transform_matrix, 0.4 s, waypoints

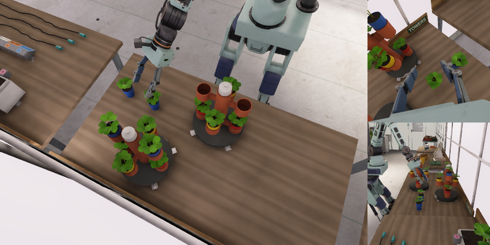R 503 -335 199, 52 -29 -80, -49 -87 0, 75. Base. Camera 879 36 949, -36 -20 -91, -40 91 -5
matrix: 0.693 -0.494 0.525 0.503 -0.397 -0.869 -0.294 -0.335 0.601 -0.005 -0.799 0.199; gripper: 0.075
base: 0.000 0.000 0.000

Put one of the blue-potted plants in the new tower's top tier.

matrix: 0.595 -0.160 0.788 0.417 -0.102 -0.987 -0.124 -0.425 0.797 -0.007 -0.604 0.142
